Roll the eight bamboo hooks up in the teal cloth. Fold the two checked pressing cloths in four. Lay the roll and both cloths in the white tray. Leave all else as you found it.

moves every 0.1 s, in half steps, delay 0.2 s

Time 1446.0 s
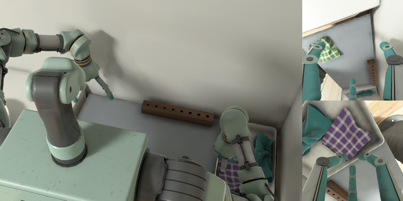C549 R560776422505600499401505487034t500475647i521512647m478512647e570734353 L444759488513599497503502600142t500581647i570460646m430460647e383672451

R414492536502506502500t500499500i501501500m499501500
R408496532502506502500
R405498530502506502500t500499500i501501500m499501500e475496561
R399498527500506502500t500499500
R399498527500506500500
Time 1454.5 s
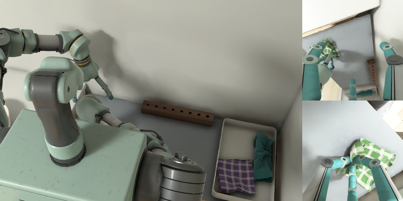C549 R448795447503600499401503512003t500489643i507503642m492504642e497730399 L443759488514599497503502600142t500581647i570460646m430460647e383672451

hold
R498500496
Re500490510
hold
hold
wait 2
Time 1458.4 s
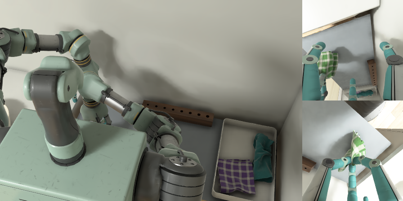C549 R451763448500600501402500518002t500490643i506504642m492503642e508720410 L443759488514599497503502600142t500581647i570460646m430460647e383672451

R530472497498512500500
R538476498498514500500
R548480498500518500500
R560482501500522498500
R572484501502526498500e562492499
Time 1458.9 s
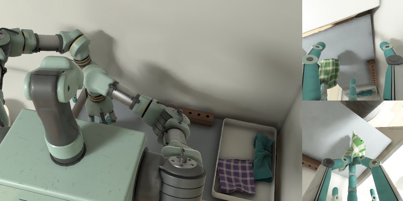C549 R458758448500600501404500527002t500490643i506504642m492503642e516716412 L443759488514599497503502600142t500581647i570460646m430460647e383672451

R582484502502530498500e568492495
R592484502502532498500
R598484503502534498500
R606486503502536498500
R610488503502538498500m524488482e587490478
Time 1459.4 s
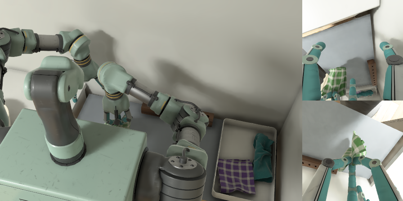C549 R475756449502600502412501548002t500490643i506504642m492503642e531713412 L443759488514599497503502600142t500581647i570460646m430460647e383672451

R614488503502540498500e585492472
R614490503504540498500
R616492503504540498500
R614492503504538498500
R612494505504538498500e570494461
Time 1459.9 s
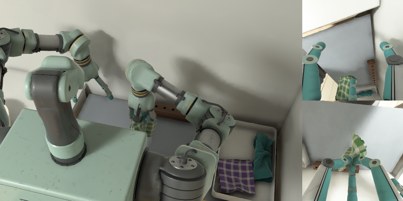C549 R496754450504600503427500568002t500490643i506504642m492503642e549710407 L443759488514599497503502600142t500581647i570460646m430460647e383671451

R608494505504536498500e562498461
R606496505504536498500
R606496505506536498500
R608496507506538498500
R612496507506538498500e548498458
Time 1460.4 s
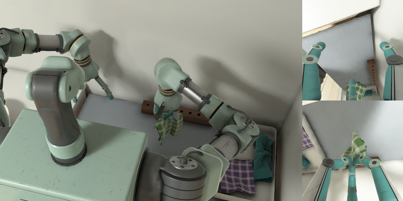C549 R519754451506600505447499585002t500490643i506504642m492503642e563709398 L443759488514599497503502600142t500581647i570460646m430460647e383672451

R614496507508538500500e542500458
R616498507508538500500e540502458
R616498509508538498500e536498460
R616496509508538498500i478486482e532498465
R612496509508538498500
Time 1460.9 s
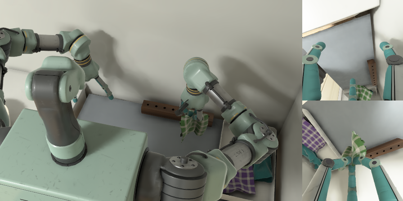C549 R545754454508599508474494596002t500490643i506504642m492503642e573708389 L444759488513599497503502600142t500581647i570460646m430460647e383672451

R608496509510536500500
R602496509510534500500
R594496508510532500500
R586496506508528500500
R576498507508526500500
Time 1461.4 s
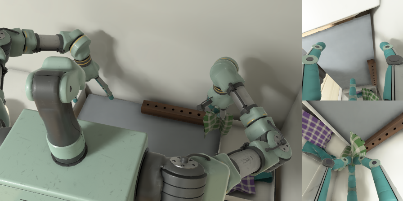C549 R566753456510599512499488599002t500490644i506504642m492502642e579707382 L444759488513599497503502600142t500581647i570460646m430460647e383672451

R568498507508522500500
R558502507508520500500
R552506504508518500500
R548512504508516500500
R544516504506514500500
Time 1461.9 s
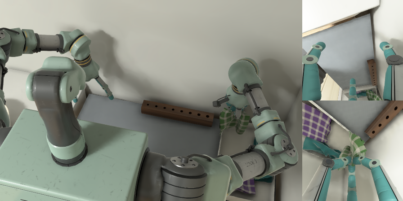C549 R580754458511598516514483598002t500490644i506504642m492502642e581706379 L444759488513599497503502600142t500581647i570460646m430460647e383672451

R540520504506512500500
R534522504506510500500
R528522503506508500500
R516514503504506500500
hold
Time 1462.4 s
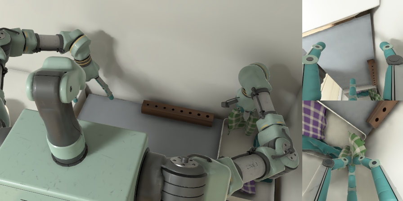C549 R588759460512598519522479595002t500490644i506504642m492502642e582707378 L444759488513599497503502600142t500581647i570460646m430460647e383672451

R500500498
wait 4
R496496498
hold
hold
R496496498
hold
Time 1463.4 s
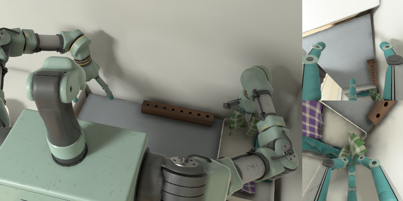C549 R588760460512597519523479595002t500490644i506504642m492502642e581708378 L444759488513599497503502600142t500581647i570460646m430460647e383672451

hold
R496504498
R496512496
R496518494
R496520494498500502500
R496520492
R496520490
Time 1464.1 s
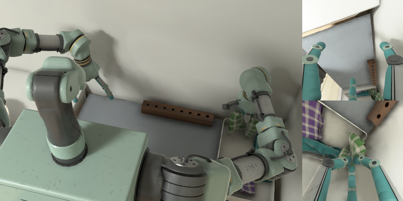C549 R587762460512598519523479595002t500490644i506504642m492502642e581709377 L444759488513599497503502600142t500581647i570460646m430460647e383672451

R495520488498500500500
R493522484496502500500
R491522478
R491524474496500502500
R491524470496500502500
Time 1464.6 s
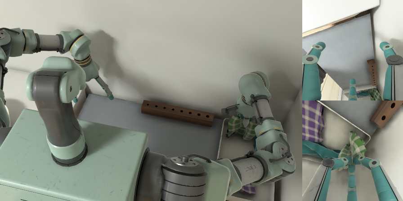C549 R587768457511598516524482595002t500490644i506504642m492502642e580711376 L444759488513599497503502600142t500581647i570460646m430460647e383672451

R492526466496500502500
R490526465496500502500
R490526465496500500500
R491526470494500502500
R491524472494502502500e490516494
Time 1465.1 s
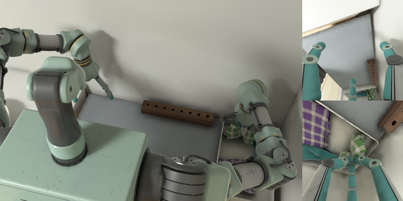C549 R585773451510599514523484596002t500490643i506504642m492502642e581714372 L444759488513599497503502600142t500581647i570460646m430460647e383672451

R491524474494502504500
R491526474
R493526474496500502500
R493526474494500502500
R493524476494500504500
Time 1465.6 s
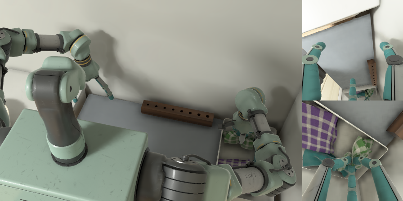C549 R584779446509599510525488596002t500490643i506504642m492502642e580716369 L444759488513599497503502600142t500581647i570460646m430460647e383672451

R493524476494500504500
R495518482
hold
hold
hold
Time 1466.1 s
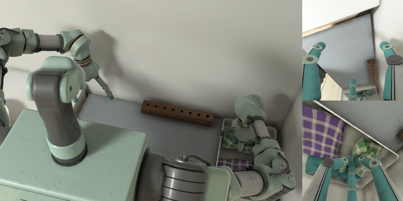C549 R583785442507600506525492597002t500490643i506504642m492502642e580718367 L444759488513599497503502600142t500581647i570460646m430460647e383672451

hold
R496504492504492498500
R495512486508482496500
R493518482512476497500
R493518484514472497500
R495516486512476497500
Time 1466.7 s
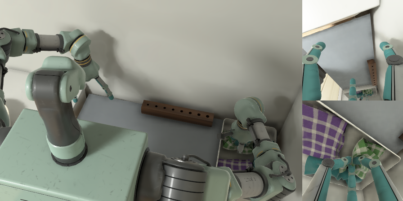C549 R582787440507599510517489598002t500490643i506504642m492502642e581719364 L444759488513599497503502600142t500581647i570460646m430460647e383672451

R494514490510478494500
R496512492510480494500
R496510494510480494500
R496508494508482494500
R496506496508482494500
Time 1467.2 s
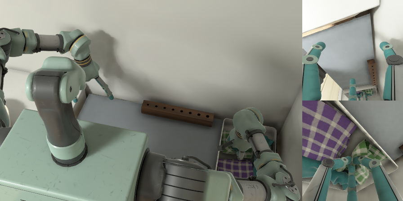C549 R582790438508598519501481598002t500490644i506504642m492502642e581721357 L444759488513599497503502600142t500581647i570460646m430460647e383672451

hold
hold
hold
hold
hold
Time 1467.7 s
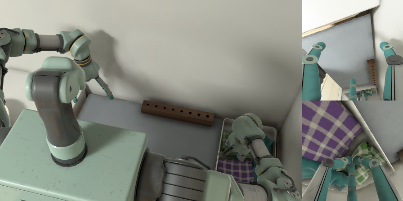C549 R581791438509597523493477597002t500490643i506504642m492502642e582721355 L444759488513599497503502600142t500581647i570460646m430460647e383672451

hold
R500500498
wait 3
Ri478487482
R498496500t500511493i486491489m516493489
R498494500t500497500i502500500m500502500
R500492502t500486503i514508504m488509504
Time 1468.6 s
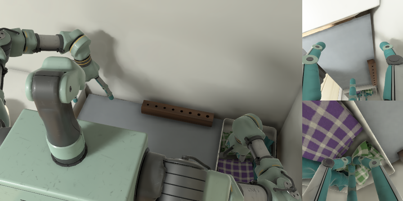C549 R582791438509597523493478597002t500489644i506504642m491502642e582721355 L444759488513599497503502600142t500581647i570460646m430460647e383672451

Rt500485503i516509504m486511504
Ri515508504m487510504
Rt500496501i507504502m494504502
Ri502501501
hold
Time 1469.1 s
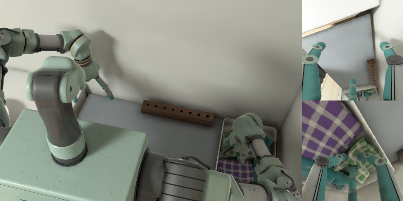C549 R582791439509597523493478597036t500475647i522513647m478513647e582721355 L444759488513599497503502600142t500581647i570460646m430460647e383672451

Rm501500500
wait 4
R498496498
hold
hold
R498488500494500498500
R498478502486500497500
R496468506480502497500
R496466506478502495500
R494464508478502495500
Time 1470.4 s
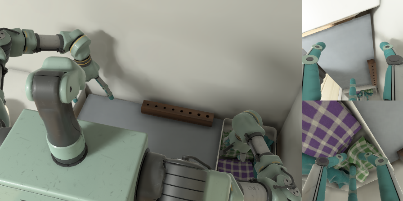C549 R582789439510598517493483598035t500475647i522513647m478513647e582720359 L444759488513599497503502600142t500581647i570460646m430460647e383672451

R492462508480502493500
R488460509482502493500
R481458511484502493500
R477458513484502493500
R475460515484502493500
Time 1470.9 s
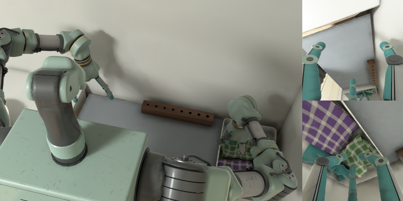C549 R580782441514599504494497600035t500475647i522513647m478513647e580717368 L444759488513599497503502600142t500581647i570460646m430460647e383672451

R481470511
hold
R494492502
hold
R498496498
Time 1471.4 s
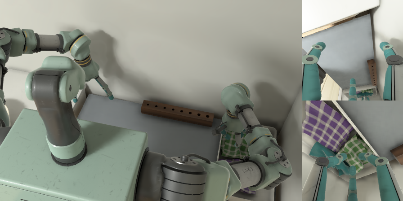C549 R577777443517598497495504600035t500475647i522513647m478513647e578715375 L444759488513599497503502600142t500581647i570460646m430460647e383672451

hold
R506498504500504502500m499500500
R517498515502512506500
R527502525504520510500t500499500i501501500m498501500
R533504530505524514500
R533508530507526514500t500498500i502501500m498501500
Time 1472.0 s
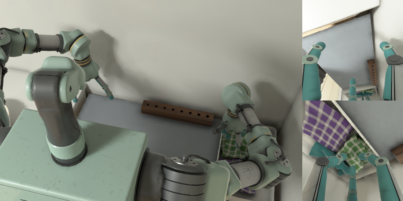C549 R579777444515599496498504600036t500475647i522513647m478513647e578714377 L444759488513599497503502600142t500581647i570460646m430460647e383672451

R531510525507526514500t500498500
R527512521507526512500t500498500
R523514519507524512500
R517518517506520510500
R513524517m499500500
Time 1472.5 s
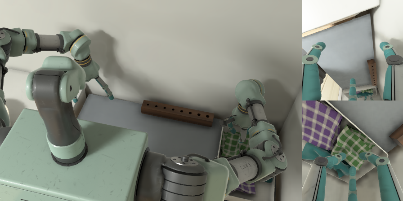C549 R585780451504600499518500598041t500472647i524514647m476514647e576713381 L444759488513599497503502600142t500581647i570460646m430460647e383672451

R511532513502506504500
R508536510
R506536506
R500532502
R500526498
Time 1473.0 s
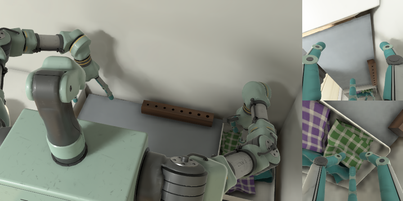C549 R588786454500600500523500597041t500472647i524514647m475514647e571714386 L444759488513599497503502600142t500581647i570460646m430460647e383672451

R498522496
R498516496
hold
hold
hold
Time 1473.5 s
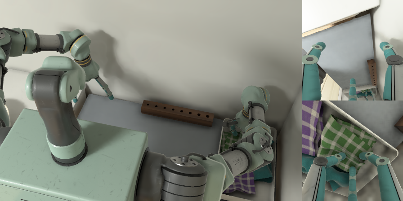C549 R588792454500600500523500597041t500472647i524514647m475514647e569715388 L444759488513599497503502600142t500581647i570460646m430460647e383672451

hold
hold
hold
R496496496
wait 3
Rt500497500i503502500m498502500
R498498496
R498500496t500495500i504503500m496502500
R498502496t500497500
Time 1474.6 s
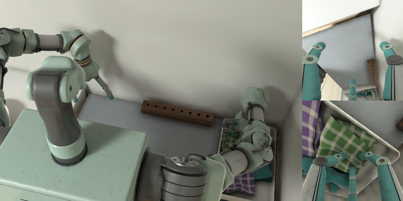C549 R588792454500600500523500597045t500470647i526515647m474515647e569715388 L444759488513599497503502600142t500581647i570460646m430460647e383672451

R498502498t500496500i504502500m496502500
R498502498t500497500
Rt500494500i504502500m494504500
Rt500494500m494504500
Rt500494500i502501499m494504500
